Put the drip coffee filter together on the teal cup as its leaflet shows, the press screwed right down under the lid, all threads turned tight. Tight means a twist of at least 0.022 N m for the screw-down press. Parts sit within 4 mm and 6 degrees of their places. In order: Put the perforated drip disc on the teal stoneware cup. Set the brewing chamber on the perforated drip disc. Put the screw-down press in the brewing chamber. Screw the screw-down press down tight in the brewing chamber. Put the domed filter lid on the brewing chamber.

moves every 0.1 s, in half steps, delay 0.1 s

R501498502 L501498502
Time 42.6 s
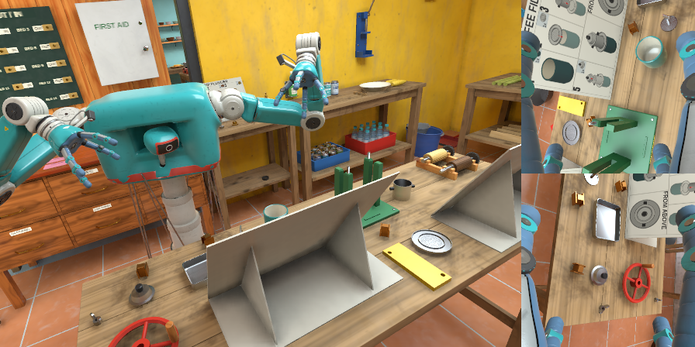C526 R388565421572568484492485401126t500427623i572500623m500572623r428500623e298580430 L522551467477567430405499530126t500573623i573500623m500427623r427500623e539580535

B495500500
B484500500
B469500500
R497494510 B456500501
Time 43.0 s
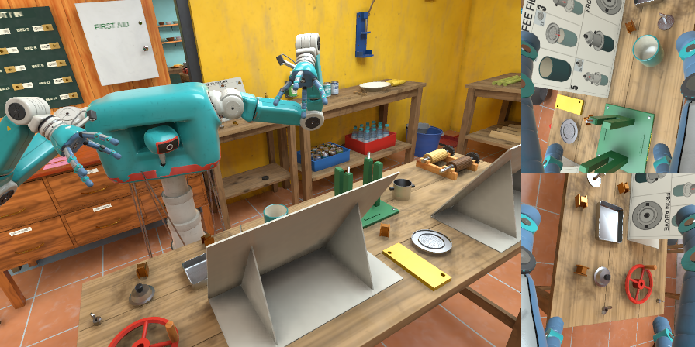C526 R387566427571568484492486401126t500427623i572500623m500572623r428500623e297580437 L521551473477568430405499530126t500573623i573500623m500427623r427500623e538580542

B448500501
R499496503 B445500501
L499498498 B445500501
B452500501
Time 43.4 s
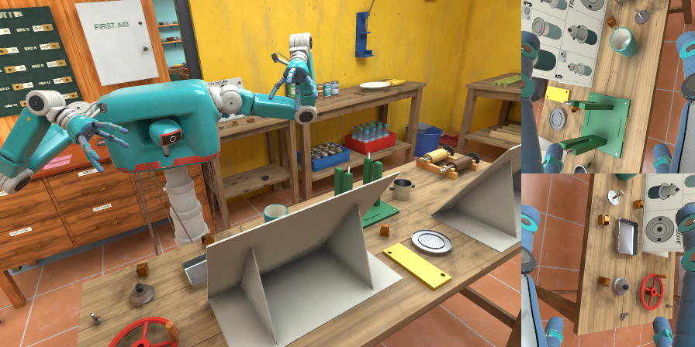C526 R384565450572568484492485401126t500427623i572500623m500572623r428500623e294580459 L518551496477568430405499530126t500573623i573500623m500427623r427500623e535580565

B463500501
B478500501
B492500504
B498500511
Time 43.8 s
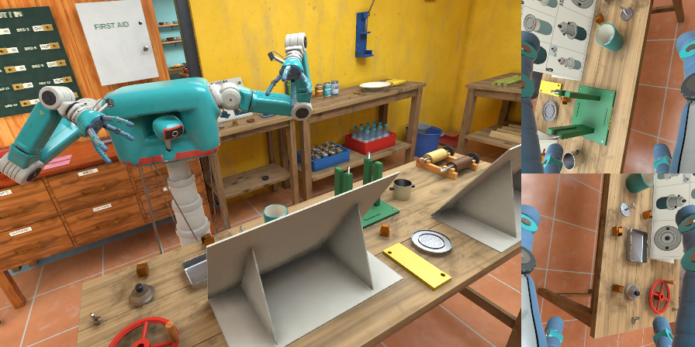C526 R382565461572568484492485401126t500427623i572500623m500572623r428500623e293580469 L517550507478567430404499530126t500573623i573500623m500427623r427500623e534580575

B500500523
B501500534
L500496506 B501501545
R503500497 L502500499 B501502555
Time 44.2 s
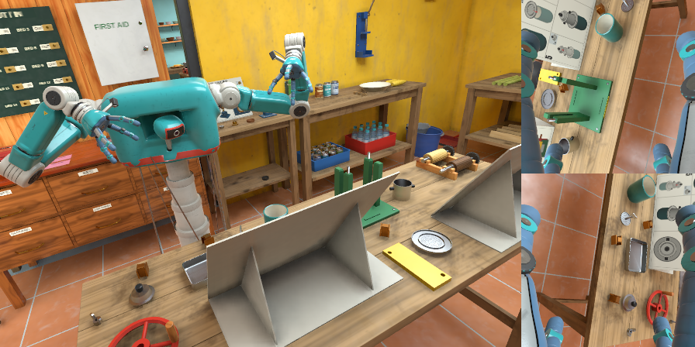C526 R390565461573568490501485401126t500427623i572500623m500572623r428500623e300580461 L520550518484567428402499521126t500573623i573500623m500427623r427500623e531580588

B501503564
B501505569
R501498502 L499498503 B501507574
L501498502 B500508578
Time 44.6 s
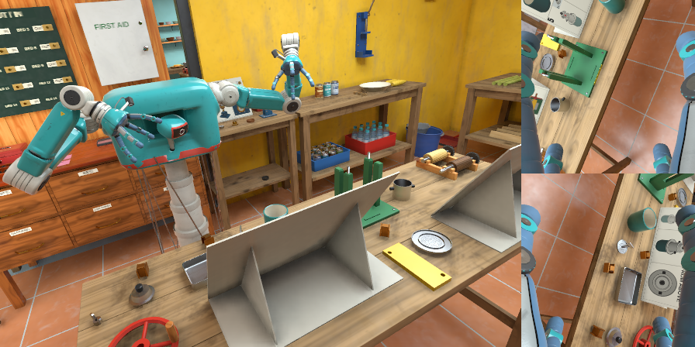C526 R409565462573568505520485403126t500427623i572500623m500572623r428500623e320580445 L524551545498567426400499501126t500573623i573500623m500427623r427500623e521580615

B500510578
B500512576
B500515573
B500516569
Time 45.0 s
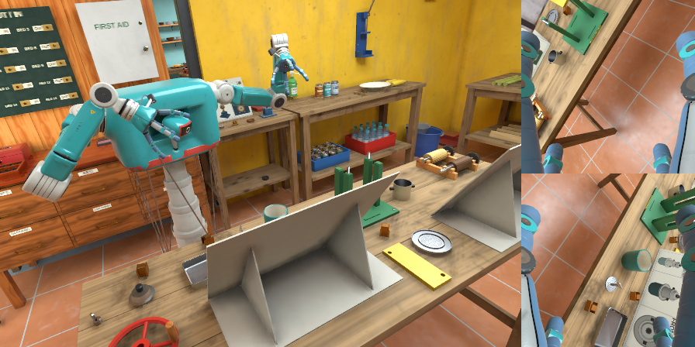C526 R429565468570568521542485410126t500427623i572500623m500572623r428500623e346580431 L523551574515567428402499479126t500573623i573500623m500427623r427500623e503580642

B500518565
L500498500 B500520556
B501522548
B502523541
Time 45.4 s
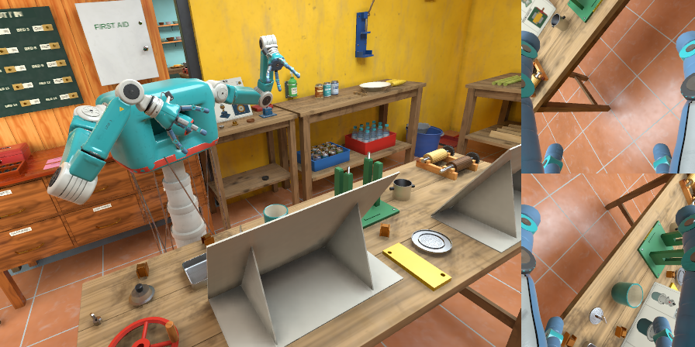C526 R442565475566568533556485418126t500427623i572500623m500572623r428500623e367580425 L517551596527567431407499463126t500573623i573500623m500427623r427500623e487580659

B503524530
B504525517
L501498497 B506526505
R497496499 B513526497
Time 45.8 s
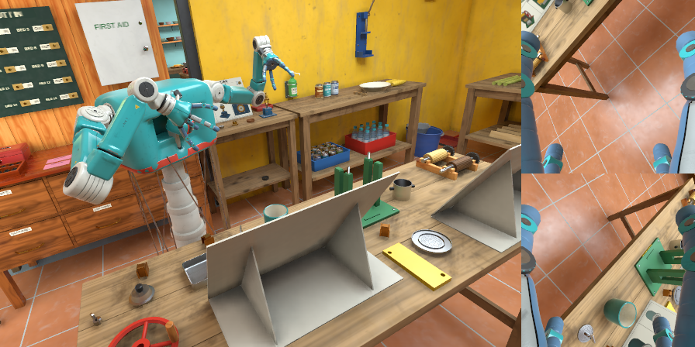C526 R448565479563568537562485423126t500427623i572500623m500572623r428500623e376580423 L514551604532567433410499456126t500573623i573500623m500427623r427500623e479580665

B523526491
B534526482
B544525479
L504498494 B553524478
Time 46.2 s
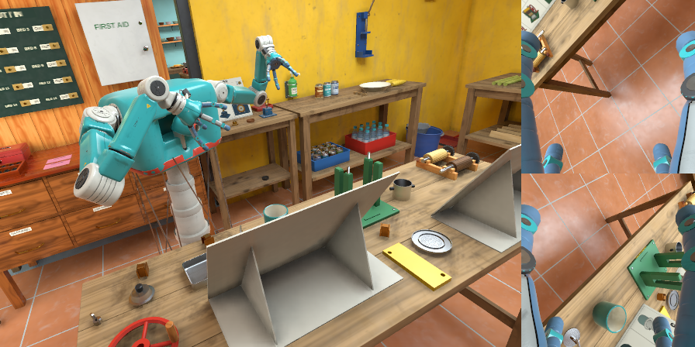C526 R459565472562568539563485424126t500427623i572500623m500572623r428500623e389580415 L523551600533567434411499454126t500573623i573500623m500427623r427500623e487580660

B560523478
B565521477
B569520477
B571519477
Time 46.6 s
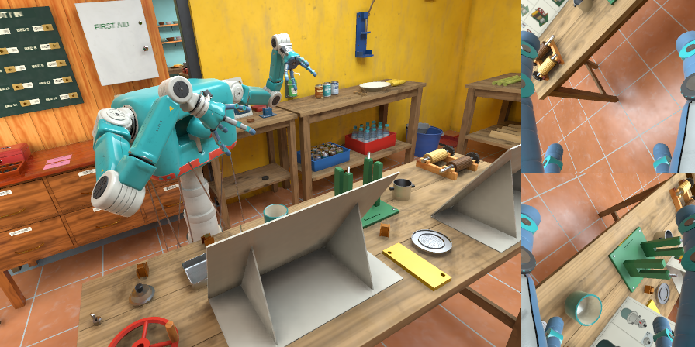C526 R480565457562568539563485424126t500427623i572500623m500572623r428500623e410580400 L543551584533567434411499454126t500573623i573500623m500427623r427500623e507580644

B570518477
R498498501 B568517477
B564516476
B557515476
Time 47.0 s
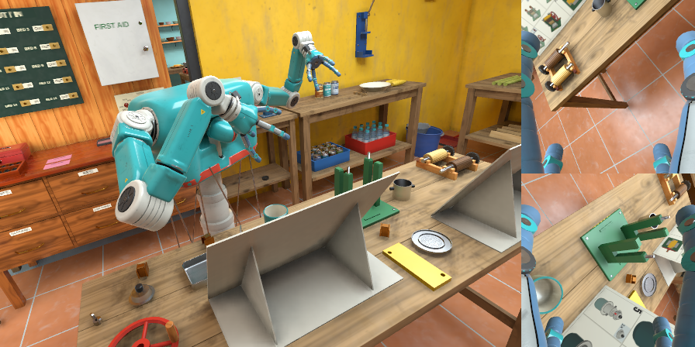C526 R502565440562568539563486424126t500427623i572500623m500572623r428500623e431580383 L565551567533568434411499454126t500573623i573500623m500427623r427500623e529580628

B549514476
B540514476
B529514476
B518513476
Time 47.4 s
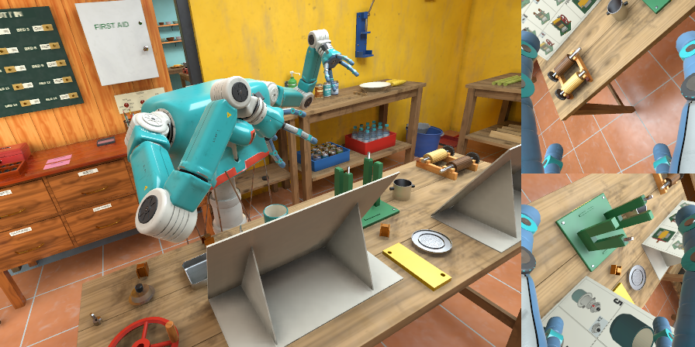C526 R514565431562568539563486424126t500427623i572500623m500572623r428500623e444580374 L578551558533568434411499454126t500573623i573500623m500427623r427500623e541580619

B509513473
R494496502 B504513471
B503512471
B503511464
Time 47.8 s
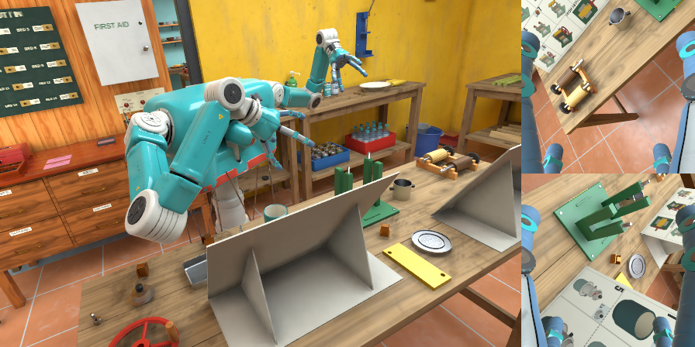C526 R509565426565568534557485419126t500427623i572500623m500572623r428500623e435580375 L582550548528567432408499461126t500573623i573500623m500427623r427500623e551580611

L501500497 B503510452
L499498498 B503509442
R497498499 B503508435
B503507428
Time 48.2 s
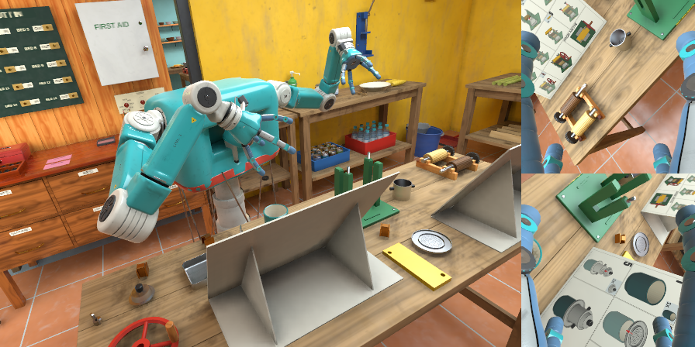C526 R496565419570568523544485411126t500427623i572500623m500572623r428500623e415580380 L588551527517567428403499476126t500573623i573500623m500427623r427500623e567580595

L499498498 B503505424
B503503421
B503502420
B503500423
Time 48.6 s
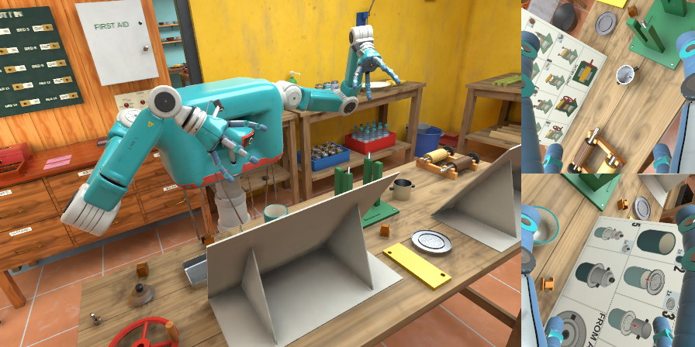C526 R478565412573568508524485404126t500427623i572500623m500572623r428500623e390580392 L591551498501568426400499498126t500573623i573500623m500427623r427500623e585580569

B503498427
B502496435
B502495444
B501493454
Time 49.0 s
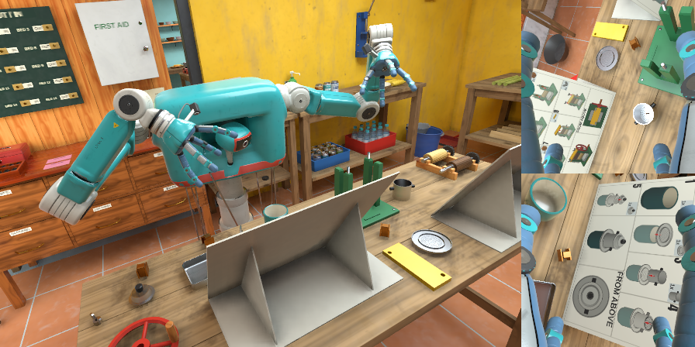C526 R461565409573568494505485401126t500427623i572500623m500572623r428500623e371580406 L588551472487568427401499517126t500573623i573500623m500427623r427500623e596580542

L499498503 B501492467
L500498504 B501490479
hold
R503498503 L502498506
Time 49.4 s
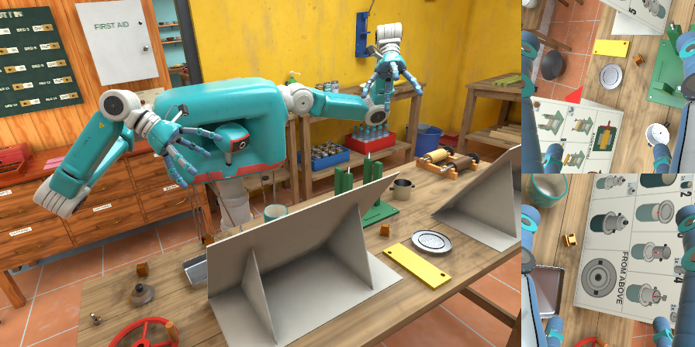C526 R455565408572568489498486401126t500427623i572500623m500572623r428500623e365580411 L586551463482568429403499523126t500573623i573500623m500427623r427500623e599580533

R502496506
hold
R499498498 L499498498
hold
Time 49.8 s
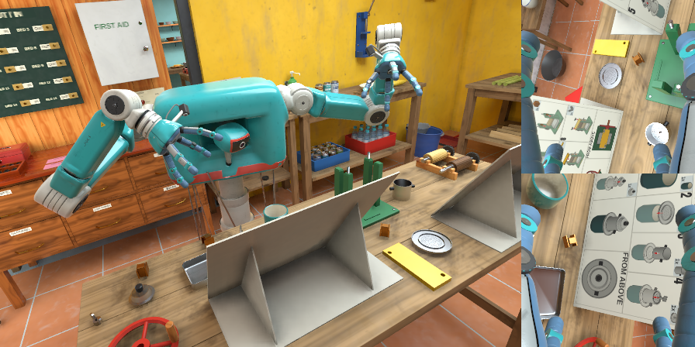C526 R456565409572568489499485401126t500427623i572500623m500572623r428500623e365580411 L586551464482568428403499523126t500573623i573500623m500427623r427500623e598580533

hold
hold
hold
B500500500
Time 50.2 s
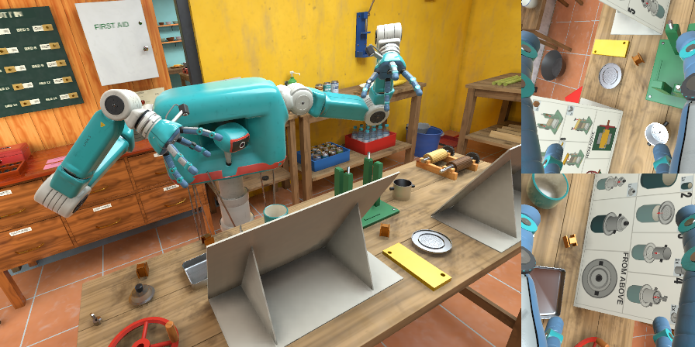C526 R456565409572568489499485401126t500427623i572500623m500572623r428500623e365580411 L586551464482567428403499523126t500573623i573500623m500427623r427500623e598580533

Le501508487
Le501514471
Le502516467
L497504493504496505500t500493500i493500500m500507500r507500500
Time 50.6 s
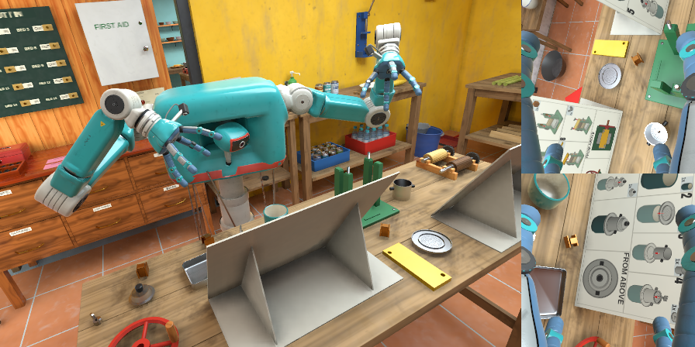C526 R455565409572568489498485401126t500427623i572500623m500572623r428500623e365580412 L586551464482567428403499523126t500573623i573500623m500427623r427500623e599582529

L488518481512484513500t500492501i495500501m500505501r505500501e501492513
L479532463520472522500t500495502i492500503m500508503r508500503e503478523
L472546442526460533500t500498499i497500499m500503499r503500499e505470513
R502498499 L473554429530452537500t500499499i498500499m500502499r502500499
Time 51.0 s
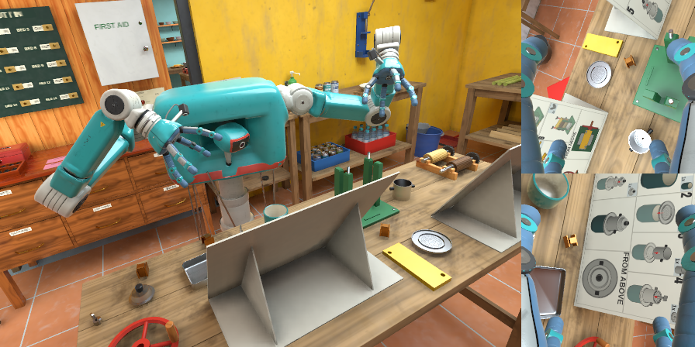C526 R455565409572568489498485401126t500427623i572500623m500572623r428500623e365580412 L582558456484574435402482503117t500566625i565500625m500435625r435500625e600578531

L479558427532448537500i500500498m500500498r500500498
L483560427531446535500t500497499i498500499m500502499r502500499
L489560425531444533500t500499501i497500501m500503501r503500501
L496562426529444529500t500493502i488500502m500512502r512500502
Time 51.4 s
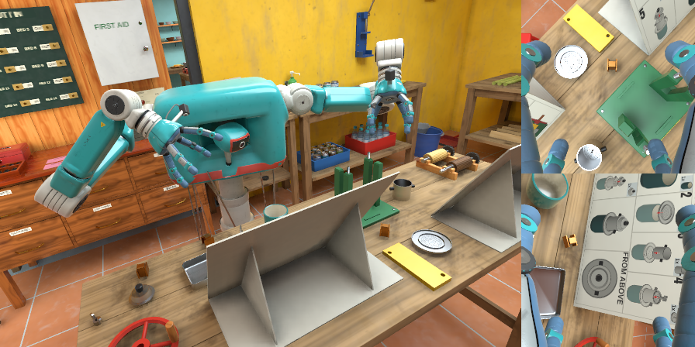C526 R456565409572568489498485401126t500427623i572500623m500572623r428500623e365580412 L579572440487585448417462459112t500563623i563500623m500437623r437500623e602565527

L502558435525446524500t500500501i499500500m500501500r501500500
L507554443523448521500t500496500i494500500m500506500r506500500e506468446
L512558444523446521500t500502499i504500499m500496499r496500499e504506425
L516564438525444520500t500501499e502534413
